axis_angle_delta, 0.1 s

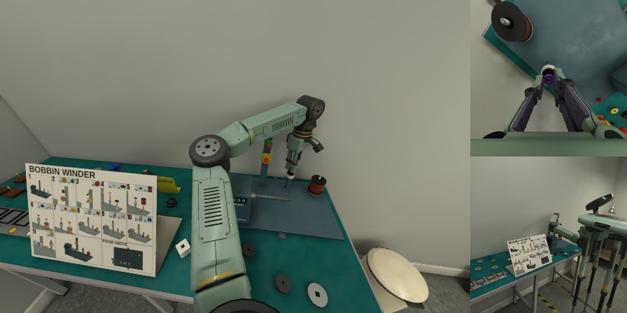R 781 -156 140, 0 0 -100, -71 70 0, 17. Base. Camera 243 12 555, 80 11 -58, 14 -99 0

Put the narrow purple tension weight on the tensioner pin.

position: 0.0 0.0 -1.3; gripper: 1.0
